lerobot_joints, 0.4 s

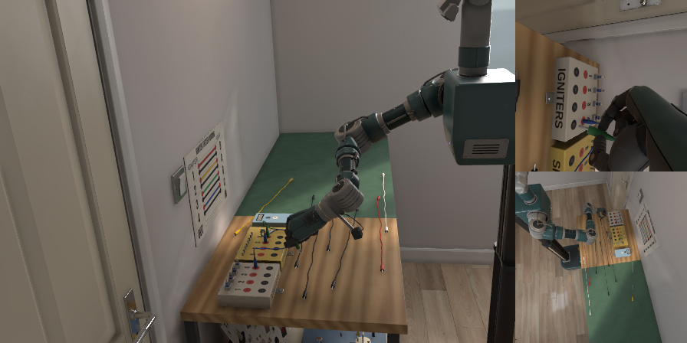R joints 64 8 -100 94 10 -83 42, 533 111 136, 45 -47 -76, 72 69 -1, 0, tips 18 35 106, 19 56 108, 7 44 64, -10 42 58, -21 41 52. Torso joints 874. Base. Camera 318 1413 851, 21 -91 -34, -98 -20 -8
{"j1.pos": 63.9, "j2.pos": 7.5, "j3.pos": -99.8, "j4.pos": 93.9, "j5.pos": 9.6, "j6.pos": -82.5, "j7.pos": 41.9, "grip.pos": 0, "thumb_x.pos": 17.9, "thumb_y.pos": 34.8, "thumb_z.pos": 105.8, "index_x.pos": 19.1, "index_y.pos": 55.6, "index_z.pos": 107.7, "middle_x.pos": 6.6, "middle_y.pos": 44.3, "middle_z.pos": 64.2, "ring_x.pos": -10.5, "ring_y.pos": 42.2, "ring_z.pos": 57.7, "little_x.pos": -21.5, "little_y.pos": 41.4, "little_z.pos": 52.4, "t1.pos": 873.7, "forward.pos": 0.0, "left.pos": 0.0, "turn_left.pos": 0.0}

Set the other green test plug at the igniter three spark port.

{"j1.pos": 66.4, "j2.pos": 1.0, "j3.pos": -107.0, "j4.pos": 79.5, "j5.pos": 0.7, "j6.pos": -76.7, "j7.pos": 36.8, "grip.pos": 0, "thumb_x.pos": 18.9, "thumb_y.pos": 40.9, "thumb_z.pos": 103.8, "index_x.pos": 20.2, "index_y.pos": 49.6, "index_z.pos": 104.5, "middle_x.pos": 6.6, "middle_y.pos": 45.2, "middle_z.pos": 63.2, "ring_x.pos": -10.4, "ring_y.pos": 42.8, "ring_z.pos": 56.1, "little_x.pos": -21.5, "little_y.pos": 41.4, "little_z.pos": 51.4, "t1.pos": 875.1, "forward.pos": 0.0, "left.pos": 0.0, "turn_left.pos": 0.0}
